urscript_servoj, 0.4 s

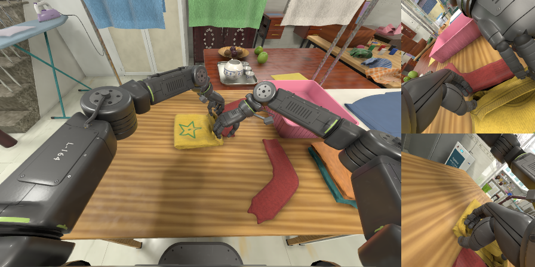R joints 72 41 -73 88 116 -71 -64, 503 -92 819, -3 15 -99, -21 97 15, 26, tips 13 20 104, 18 59 105, 4 59 105, -10 59 102, -23 61 92. L joints 91 2 -100 45 115 -55 -34, 632 -63 820, -3 7 -100, -34 94 7, 17, tips 13 -26 104, 17 -56 105, 3 -55 105, -11 -51 102, -23 -52 91. Torso joints 577. Base. Head 0 48. Camera 133 -1 1245, 67 0 -75, 0 -100 0
servoj([1.2573, 0.7187, -1.2816, 1.5349, 2.0299, -1.2328, -1.1160]) # right
rq_move(173) # right
set_thumb([0.013, 0.020, 0.104]) # right
set_index([0.018, 0.059, 0.105]) # right
set_middle([0.004, 0.059, 0.105]) # right
set_ring([-0.010, 0.059, 0.102]) # right
set_little([-0.023, 0.061, 0.092]) # right
servoj([1.5797, 0.0436, -1.7410, 0.7898, 2.0107, -0.9580, -0.6008]) # left
rq_move(200) # left
set_thumb([0.013, -0.026, 0.104]) # left
set_index([0.017, -0.056, 0.105]) # left
set_middle([0.003, -0.055, 0.105]) # left
set_ring([-0.011, -0.051, 0.102]) # left
set_little([-0.023, -0.052, 0.091]) # left
set_torso([0.577])
set_base([0.000, 0.000, 0.0000])
set_head([0.0006, 0.8391])

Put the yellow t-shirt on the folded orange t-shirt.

servoj([1.3806, 0.7614, -1.4109, 1.5253, 2.0173, -1.2658, -1.1254]) # right
rq_move(171) # right
set_index([0.018, 0.058, 0.105]) # right
set_ring([-0.011, 0.059, 0.103]) # right
servoj([1.5213, -0.0233, -1.6617, 0.6868, 2.0538, -0.8856, -0.7111]) # left
rq_move(172) # left
set_thumb([0.013, -0.020, 0.104]) # left
set_index([0.017, -0.059, 0.105]) # left
set_middle([0.003, -0.058, 0.105]) # left
set_ring([-0.011, -0.059, 0.102]) # left
set_little([-0.023, -0.060, 0.091]) # left
set_base([0.000, 0.000, -0.0003])
